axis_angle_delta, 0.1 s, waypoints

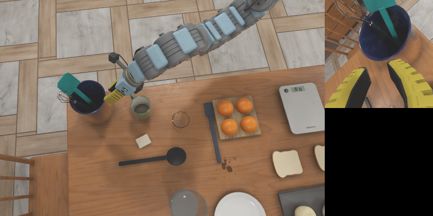R 674 -477 223, 35 -58 -74, -92 -9 -37, 30. Base. Camera 902 -225 1003, -29 -8 -95, -29 96 1

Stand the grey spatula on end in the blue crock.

position: 1.3 5.0 -1.1; rotation: 0.66 -0.69 -0.31 12.0; gripper: 3.0
base: 0.0 -0.1 0.0
